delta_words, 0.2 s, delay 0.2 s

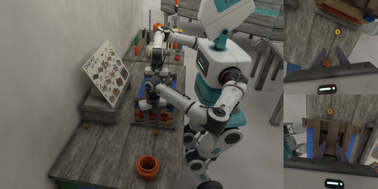R 80 714 1016, 0 100 0, -98 0 19, 39. L 49 752 773, 0 100 0, 95 -1 32, 46. Base. Camera 900, 0 58 81, 100 1 0

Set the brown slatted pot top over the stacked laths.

R down 15 away 1 tipaway 0 close 14 L right 0 B500500500
